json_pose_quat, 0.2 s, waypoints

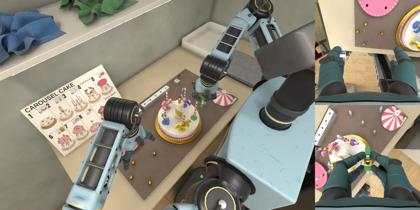R 296 -150 1097, 16 -26 -95, -86 -51 0, 7, tips 18 -11 131, 19 12 131, -19 15 131, -19 -14 131. L 341 223 1118, 0 0 -100, 0 -100 0, 112, tips 19 66 131, 19 -66 131, -19 -66 131, -19 66 131. Base. Camera 108 334 1664, 43 -44 -79, -76 -65 -6
{"right": {"position": [0.296, -0.150, 1.097], "rotation": [0.077, 0.860, -0.487, 0.134], "gripper": 0.007, "thumb": [0.018, -0.011, 0.131], "index": [0.019, 0.012, 0.131], "middle": [-0.019, 0.015, 0.131], "ring": [-0.019, -0.014, 0.131]}, "left": {"position": [0.341, 0.223, 1.118], "rotation": [0.000, -1.000, 0.000, 0.001], "gripper": 0.112, "thumb": [0.019, 0.066, 0.131], "index": [0.019, -0.066, 0.131], "middle": [-0.019, -0.066, 0.131], "ring": [-0.019, 0.066, 0.131]}, "base": [0.000, 0.000, 0.000]}

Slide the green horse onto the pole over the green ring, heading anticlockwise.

{"right": {"position": [0.309, -0.129, 1.093], "rotation": [0.079, 0.859, -0.487, 0.135], "gripper": 0.000, "thumb": [0.018, -0.001, 0.127], "index": [0.019, -0.004, 0.123], "middle": [-0.019, -0.001, 0.124], "ring": [-0.019, 0.002, 0.124]}}
